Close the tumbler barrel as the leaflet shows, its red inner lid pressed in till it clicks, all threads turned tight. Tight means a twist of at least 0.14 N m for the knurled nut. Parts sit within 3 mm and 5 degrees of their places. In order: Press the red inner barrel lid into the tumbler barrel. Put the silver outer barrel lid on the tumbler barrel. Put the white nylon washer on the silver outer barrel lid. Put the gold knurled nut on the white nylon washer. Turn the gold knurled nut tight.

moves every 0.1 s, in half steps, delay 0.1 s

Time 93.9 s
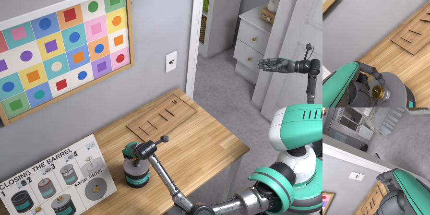C547 R640771584403501474477539589096t515488623i521606624m504606625r487607622l472604602e713844571 L482814471500600501560500420011t500472624i529436625m507455569r490459562l479459556e547812404

Lt515506500i486494500
Lt510499499i492501499
Lt505491498i497509498
Lt502485497i500515497
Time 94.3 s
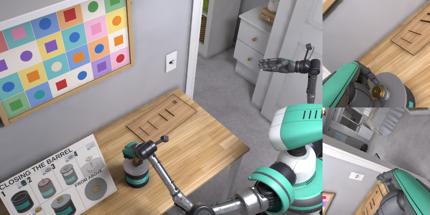C547 R640771584403501474477539589096t515488623i521606624m504606625r487607622l472604602e713844571 L482814471500600501560500420014t514474624i516434624m507455569r490459562l479459556e547812404

Lt498486497i501514497
Li503513497
Lt497487497
Lt497486497i504513496
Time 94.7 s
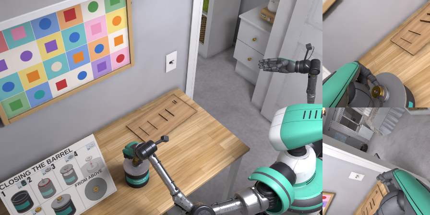C547 R640771584403501474477539589096t515488623i521606624m504606625r487607622l472604602e713844571 L482814471500600501560501420011t512472624i517437625m507455569r490459562l479459556e547812404

Lt498485497i504513496
Lt498484497i504513496
Lt498483497i502514496
Lt499482497i501514496
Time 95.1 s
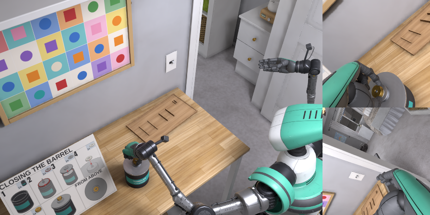C547 R640771584403501474476539589096t515488623i521606624m504606625r487607622l472604602e713844571 L482814470500600501560500420007t505470624i524441625m507455569r490459562l479459556e547812404

hold
Lt496496500i504501500
Lt496499500i505497501
Lt495500500i505496501
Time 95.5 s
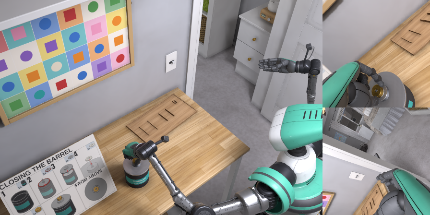C547 R640771584403501474476539589096t515488623i521606624m504606625r487607622l472604602e713844571 L482814470500600501560500420005t499469624i529443625m507455569r490459562l479459556e547812404

Lt499502499i502495500
Lt505505500i495493500
Lt512507500i489492500
Lt515506500i486493500
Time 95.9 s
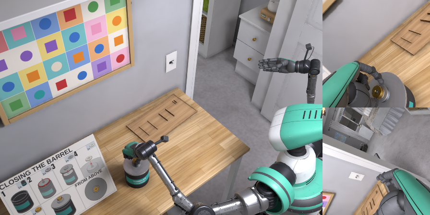C547 R640771584403501474477539589096t515488623i521606624m504606625r487607622l472604602e713844571 L482814471500600501560500420014t503474624i526434625m507455569r490459562l479459556e547812404

Lt512502499i489498499
Lt507495499i495506499
Lt503487498i499513498
Lt502485497i502515497
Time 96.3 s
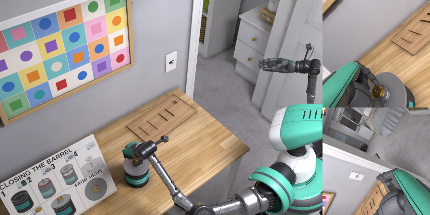C547 R640771584403501474477539589096t515488623i521606624m504606625r487607622l472604602e713844571 L482814471500600501560500420012t515473624i515436625m507455569r490459562l479459556e547812404

Lt498486497
Li503513496
Lt497486497i504513496
Lt497485497i504513496
